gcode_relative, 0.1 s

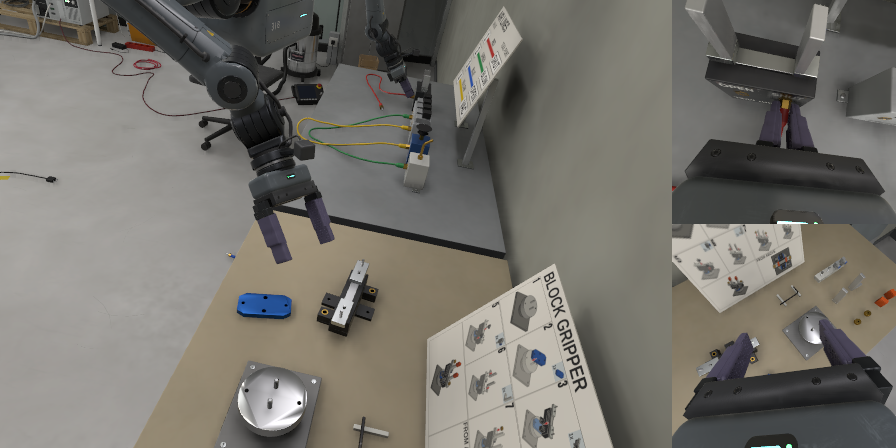R 415 -508 1081, 64 -31 -70, -26 -95 18, 94. L 243 753 882, 59 16 -79, 26 -97 0, 13. Base. Camera 633 -1005 1556, -26 74 -62, 90 42 13

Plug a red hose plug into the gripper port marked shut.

T2 G91 G1 X-0.4 Y0.0 Z0.5 A0.1 B-0.2 C0.0 S31.5
